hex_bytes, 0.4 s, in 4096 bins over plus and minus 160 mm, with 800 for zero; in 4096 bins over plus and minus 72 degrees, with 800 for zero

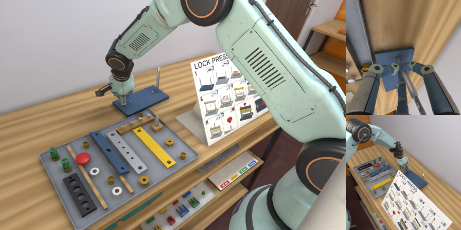R -151 546 744, -10 91 40, -24 -42 88, 4, tips 0 -7 142, 5 2 142, -16 5 146. Base. Camera 612, 6 64 77, 100 -9 0

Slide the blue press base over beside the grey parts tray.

832810804800800800DF880080080080681481380E80A7F2800800800
